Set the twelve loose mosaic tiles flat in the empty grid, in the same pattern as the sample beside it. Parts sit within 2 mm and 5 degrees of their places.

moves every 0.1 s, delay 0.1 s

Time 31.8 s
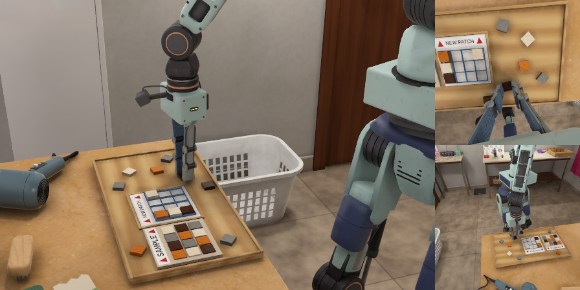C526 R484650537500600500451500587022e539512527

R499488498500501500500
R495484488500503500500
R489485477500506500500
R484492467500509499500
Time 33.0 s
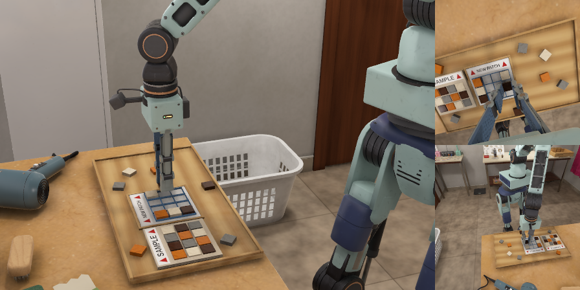C526 R475646518500600500469500595022e541517515

hold
R500501500
R500505500
R500509500
R500509500
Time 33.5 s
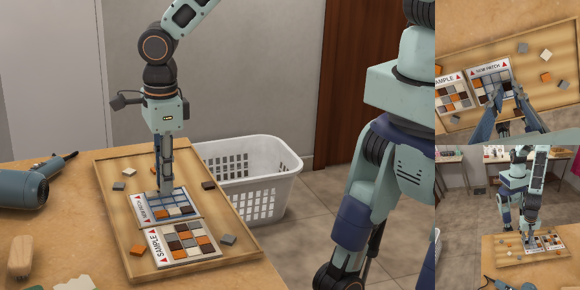C526 R475647518501600500469500595022e540517515

R500506500
R500503500
R500501500500500500510
R500500500500500500505
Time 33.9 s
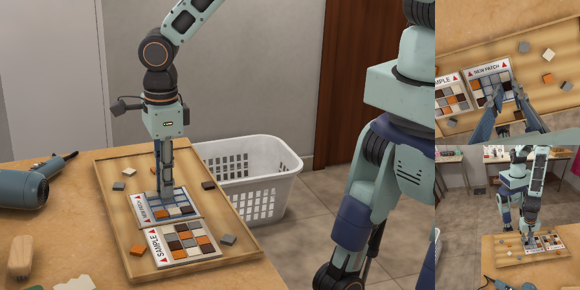C526 R475649518500600500469500595022e539519515

hold
hold
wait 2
R500494500
R500488502500501500503
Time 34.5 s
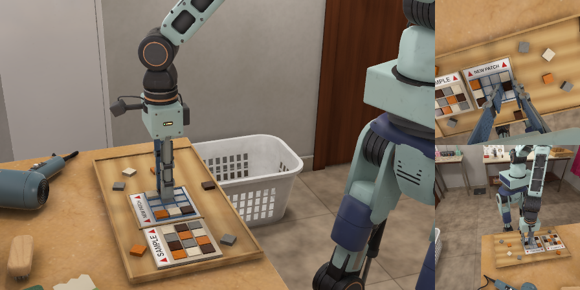C526 R475649518501600500469500595028e539519515

R499487512500508500500
R499491523500515500500
R499493535500519500500
R499494542500519500500
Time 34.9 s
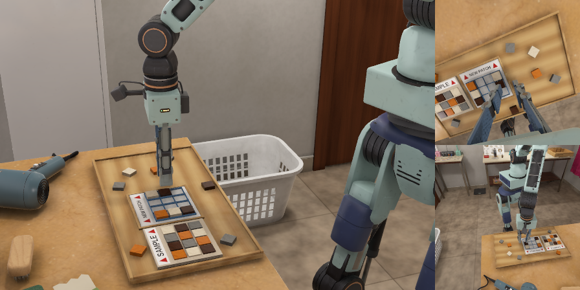C526 R475644525500600500483500599031e540516517

R498497547500519500500
R498501547500519500500
R499504544501519500500
R499506538501518500500e492508510
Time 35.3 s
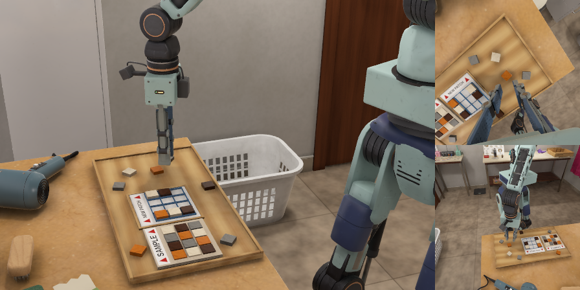C526 R474643545500600500513500599030e538515524

R499506528500517500500e493509507
R499505521500515500500
R499503512500510500500
R500502505
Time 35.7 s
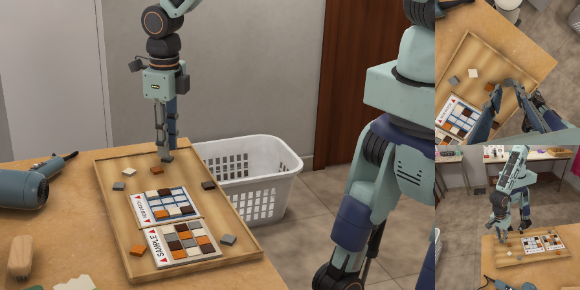C526 R474646556500600500536500593031e535518528

R500501501501501500500
hold
R499500499500500500500
hold
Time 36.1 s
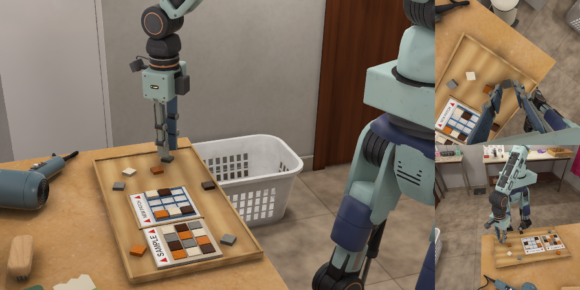C526 R474646557500600500538499593031e535519528

hold
R500505500
R500510500
R500511500
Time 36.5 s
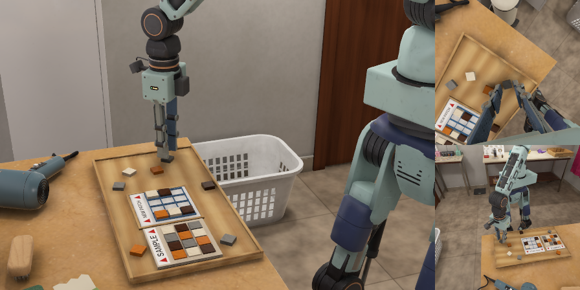C526 R474648557500600500538500593031e534519529

R500508500
hold
hold
R500500500500500500489
hold
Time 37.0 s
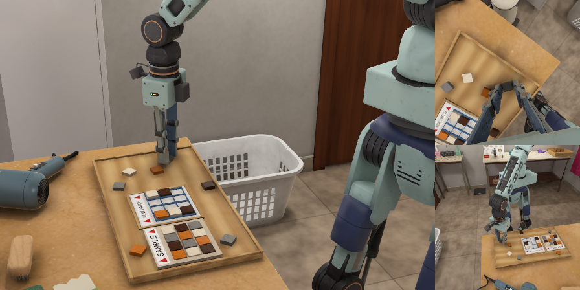C526 R474650557500600500538500593030e533521529

hold
hold
hold
hold
R500494500
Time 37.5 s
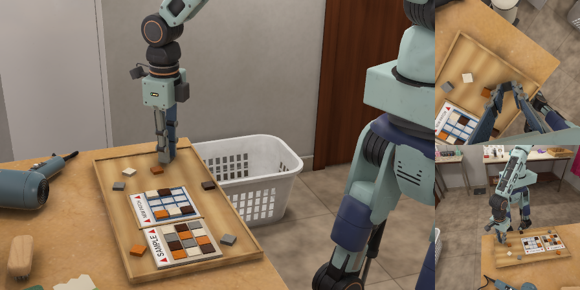C526 R474650557500600500538500593022e533522529

R501487498500499500500
R502484489500492500500
R504486478500485500500
R507489467500482500500
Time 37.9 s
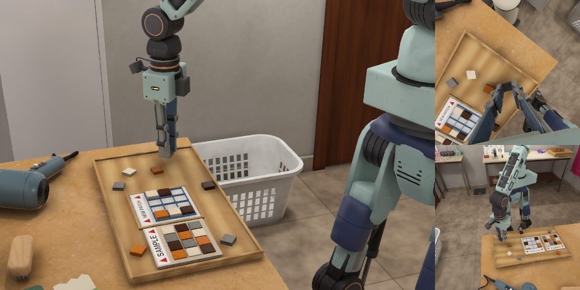C526 R474646555500600500533500594022e535518528

R509493460500481500500
R509497456500481499500
R509500455500481499500
R509504458500481500500
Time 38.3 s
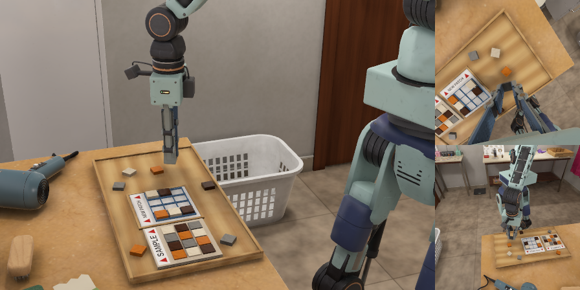C526 R478643539500600500506500600022e540513522

R508506463500481500500
R506506473499483500500
R503505482499486500500
R502503490499490500500
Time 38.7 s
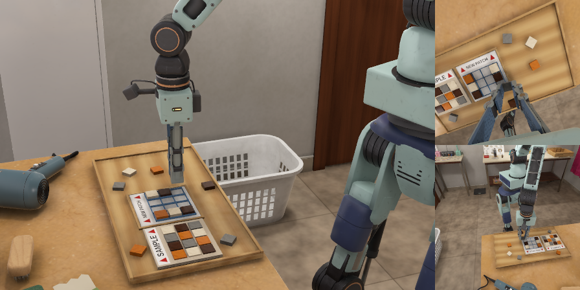C526 R481645523500600501478500598022e543513517

R501502495500495500500
R500501498
hold
hold
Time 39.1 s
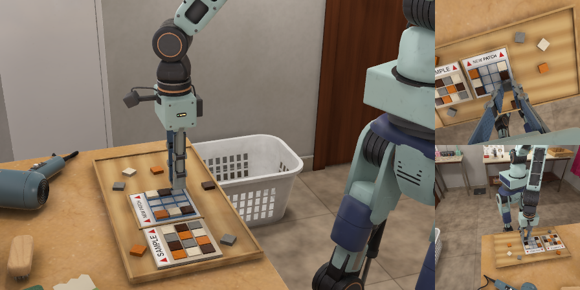C526 R481646520500600500469500595022e543513516

hold
R500505500
R500509500
R500509500e497506496
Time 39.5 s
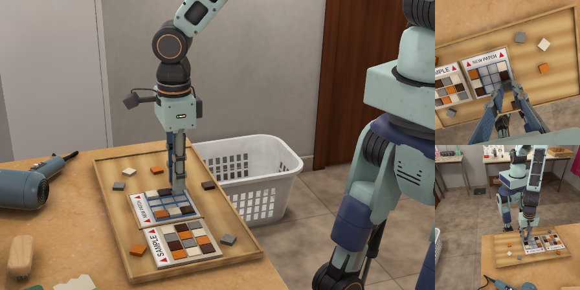C526 R481647520500600500469500595022e543514516

R500506500
hold
R500501500500500500510
R500500500500499500505
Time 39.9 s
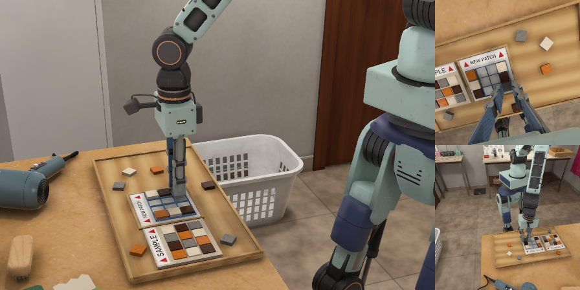C526 R481649520500600500469500595022e542515515

hold
R500500500500500500500
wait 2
R500494500
R502488501500500500503
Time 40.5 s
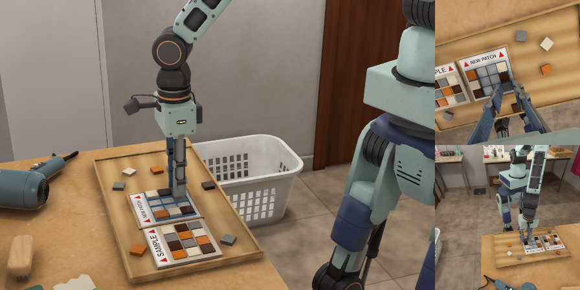C526 R481649520500600500469500595028e542515515

R510488504500499500500
R519492508
R526496512500498500500
R529499514500497500500
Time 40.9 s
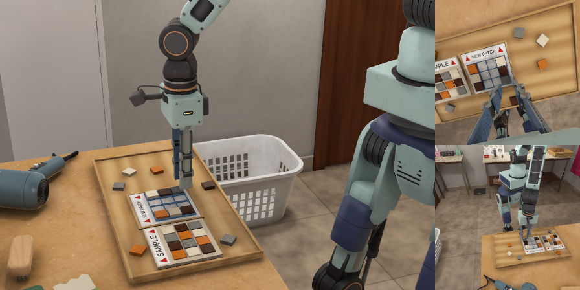C526 R486645522500600500468500595031e545510517

R525502512
R517504508500499499500
R510504504
R505502502
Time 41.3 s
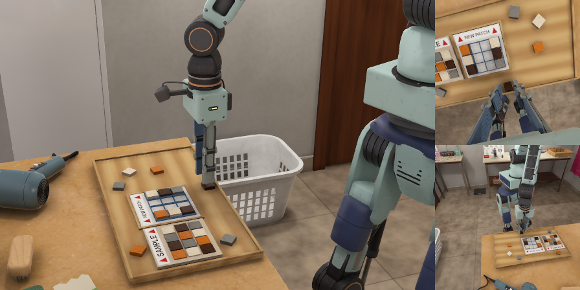C526 R496646527500600500465500594031e548505520

hold
hold
hold
R500506500
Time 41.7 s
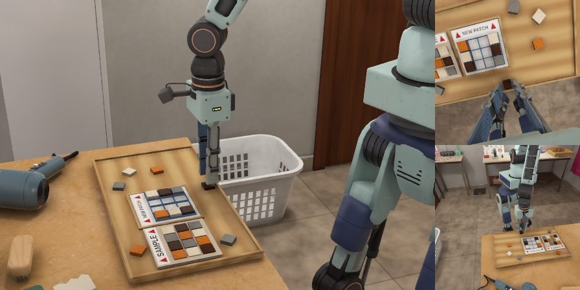C526 R497646527501600500465500594031e548505520

R500512500
R500511500
R500507500
R500503500
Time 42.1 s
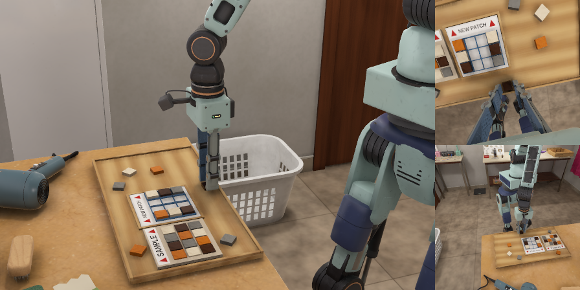C526 R497650527501600500465500594031e546507520

hold
hold
R500500500500500500489
hold
hold
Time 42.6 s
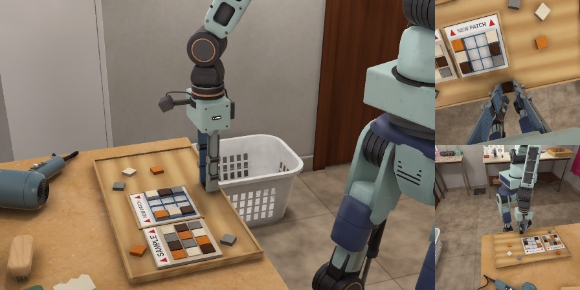C526 R497650527501600500465500594030e546508520

hold
hold
hold
R500494500
R499488499500501500500
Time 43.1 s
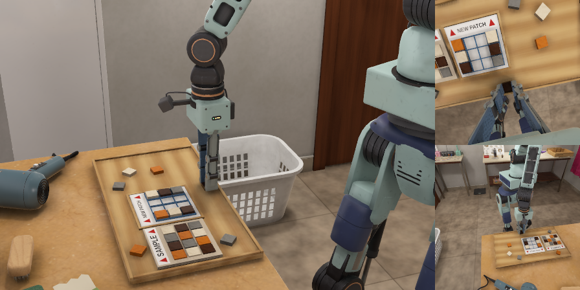C526 R497650527501600500465500594022e546508520

R498486497500507500500
R495489495500514500500
R493492493500517500500
R492495491500518500500
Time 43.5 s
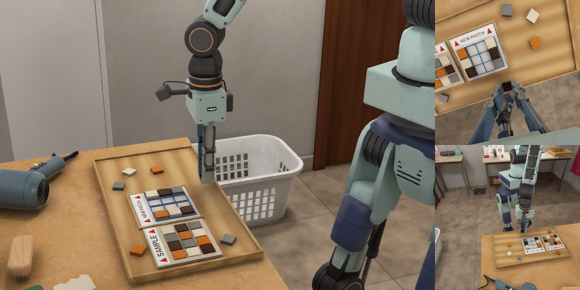C526 R496645526500600500478500598022e549505519

R490496490501518500500
R490497490500517500500
R489498490500517500500
R490498490500518500500
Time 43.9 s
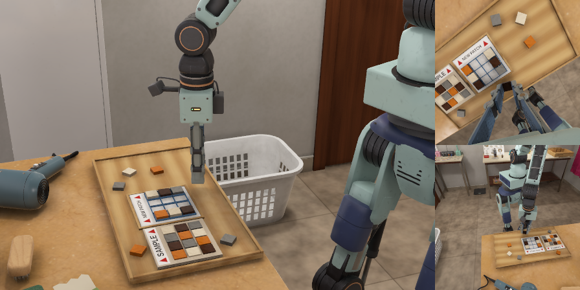C526 R492643521501600500505500600022e549507514

R490498489500518500500
R490499490500518501500e500509486
R490500490500518501500e500510486
R490500490500518500500e499510488
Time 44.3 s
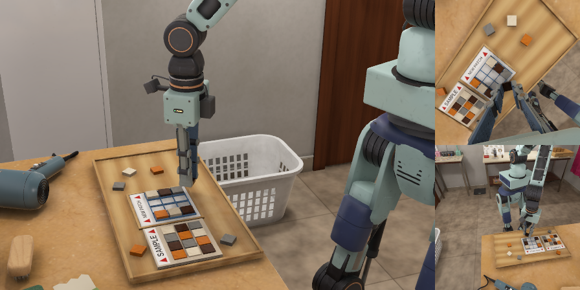C526 R487643517500600500532500595022e549511508

R489500490500518500500
R490501490500517500500
R490501490500517501500
R490501490499518501500
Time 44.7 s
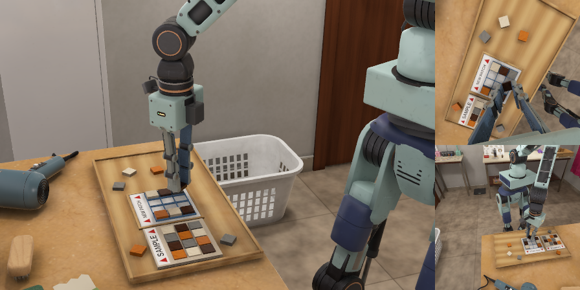C526 R482643513500600500556499583022e549515503

R489502490499518500500
R489503490500518500500
R490503490500518500500
R491503490500517500500
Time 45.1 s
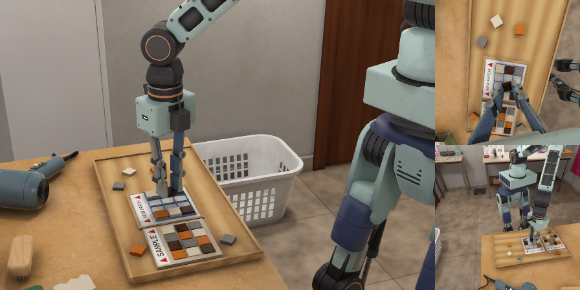C526 R478644508500600500576500565022e548520499

R490504491500517500500
R491504492500518501500
R494503494500516501500
R496502496499513500500
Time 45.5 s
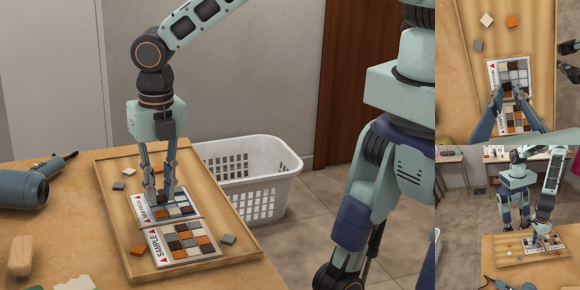C526 R474645504500600500591500542022e547526496

R497502498499509500500
R498501499500505500500
hold
hold
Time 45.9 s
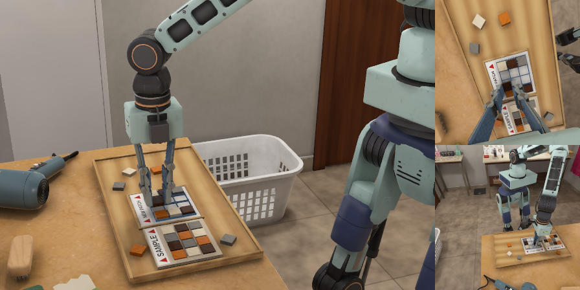C526 R473646503500600500595500531022e546528495

hold
R501505501
R501509501
R500509500
R500505500
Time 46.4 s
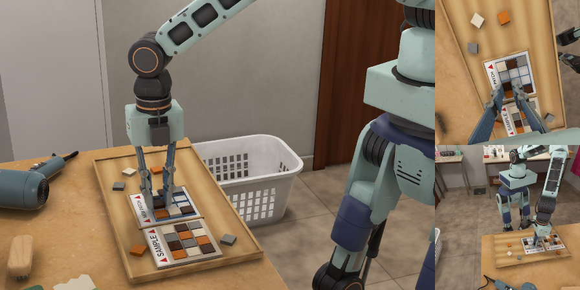C526 R473648504500600500595500531022e546529495

R500502500
R500501500500500500505
R500501500
hold
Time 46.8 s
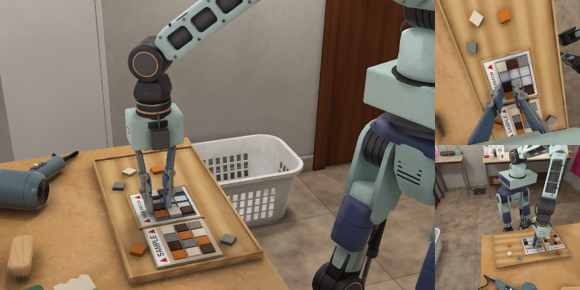C526 R473649503500600500595500531023e545529495

hold
hold
hold
R500494500
R499488502500501500503
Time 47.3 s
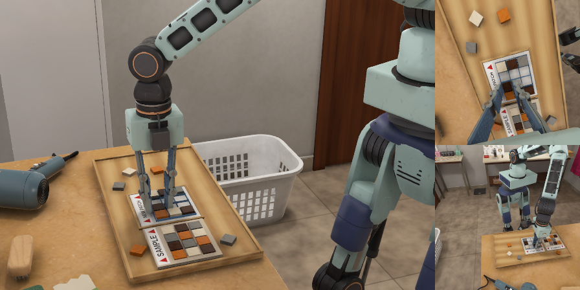C526 R473649504500600500595500531028e545529495

R491486509500504500500
R482489518500509500500
R472493528500513500500e484513513
R468496533500516500500
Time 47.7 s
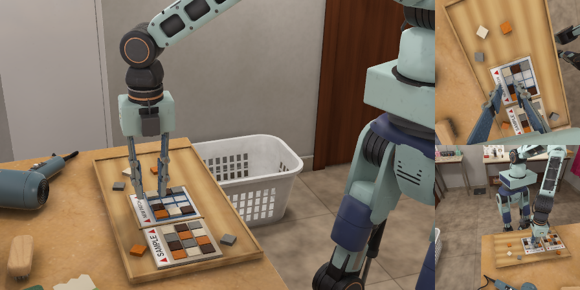C526 R468644509500600500597500522031e544529497

R468500533500516500500
R470504530500514500500
R477507523500511500500
R485507516500508501500
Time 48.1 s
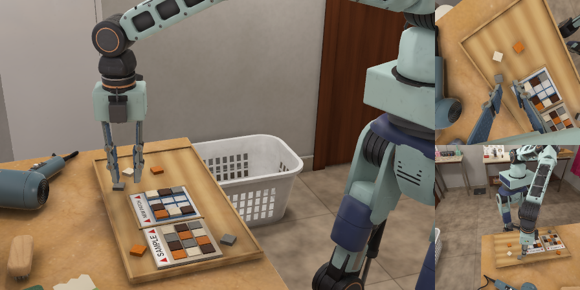C526 R455644523501600500600499500031e534538506

R492504509
R495502504500502501500
hold
hold
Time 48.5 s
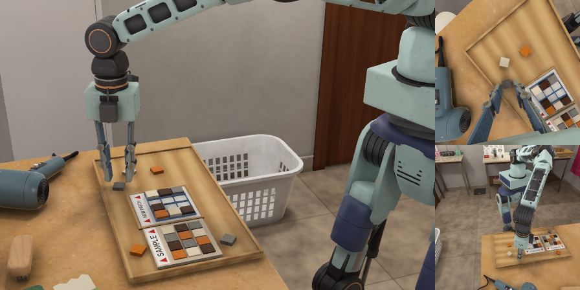C526 R451646526501600500600499494031e531542510

hold
hold
hold
R500506500
R500511500
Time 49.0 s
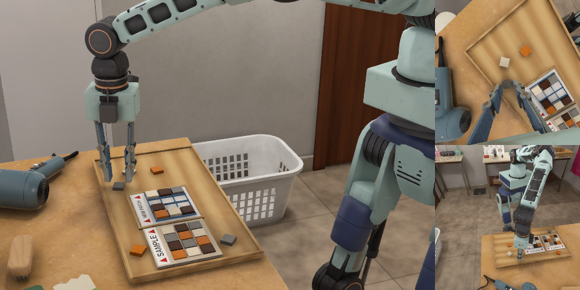C526 R451646526500600500600500494031e531542510

R501511500
R500507499
hold
R500501500
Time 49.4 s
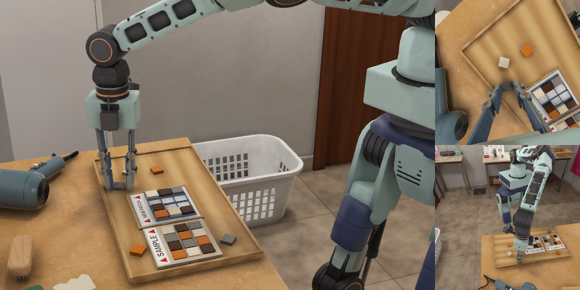C526 R452650526500600500600500494031e530544510

R500500500500500500489
R500500500
hold
hold
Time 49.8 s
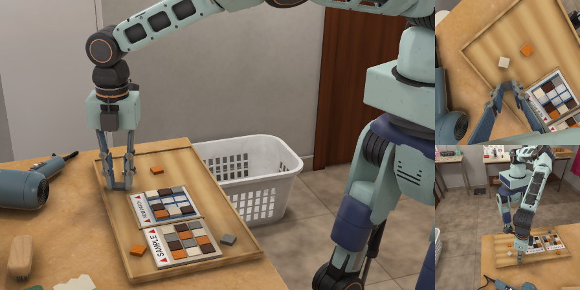C526 R452650526500600500600500494023e530544510

hold
hold
R500494500
R501487499500499500500
R508484493500495500500
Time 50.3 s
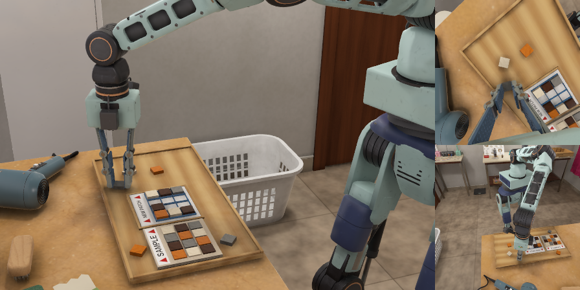C526 R451649526500600500600500494022e530544510

R517486487500491500500
R524490480501487500500e518479480
R529494476501485499500e520480479
R529500476500485499500e519482482
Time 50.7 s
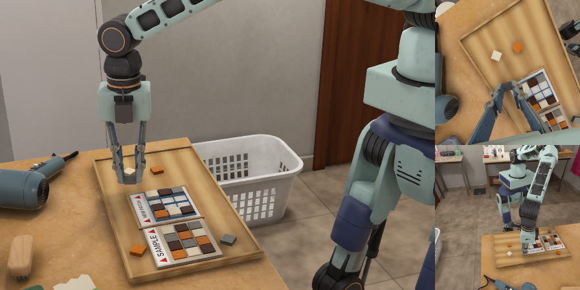C526 R459644519500600500600500510022e536535505

R527504479500486499500e517486485
R521505484500489499500
R514504488500492500500
R508504493500495500500
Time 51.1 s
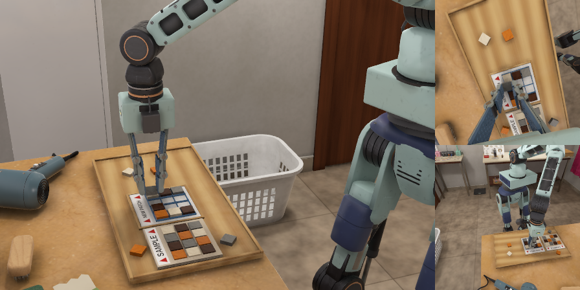C526 R470645511500600500596500528022e543529498

R504502497
hold
hold
R499505500
R499510500
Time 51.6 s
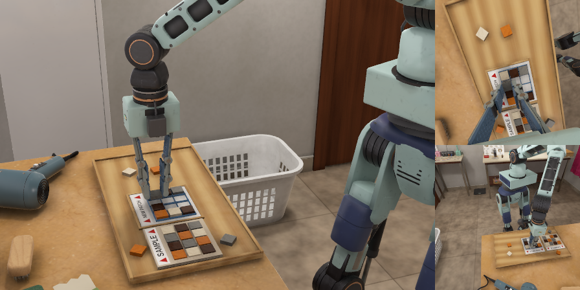C526 R471646510500600500595500531022e544528497

R500509499
R500506499
hold
R500501501500500500510
